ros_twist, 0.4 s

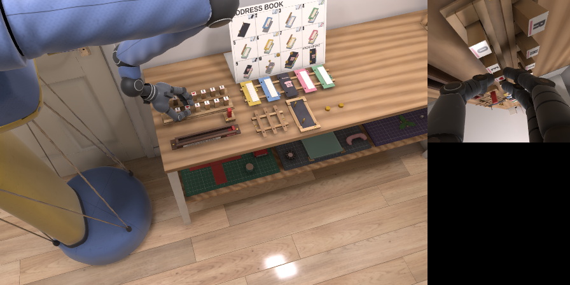R 575 -69 56, 64 -6 -76, 45 83 32, 14, tips 0 -19 176, 15 17 178, -15 17 178. Base. Camera 368 -807 1067, 20 47 -86, 91 -42 -2

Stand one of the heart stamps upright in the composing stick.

twist: {linear: {x: 0.000, y: -0.004, z: 0.052}, angular: {x: 0.00, y: 0.00, z: 0.00}}
gripper: {position: 0.000}
thumb: {thumb_x: 0.000, thumb_y: 0.020, thumb_z: -0.007}
index: {index_x: 0.000, index_y: -0.016, index_z: -0.007}
middle: {middle_x: 0.000, middle_y: -0.015, middle_z: -0.005}
cmd_vel: {linear: {x: 0.000, y: 0.000}, angular: {z: 0.000}}
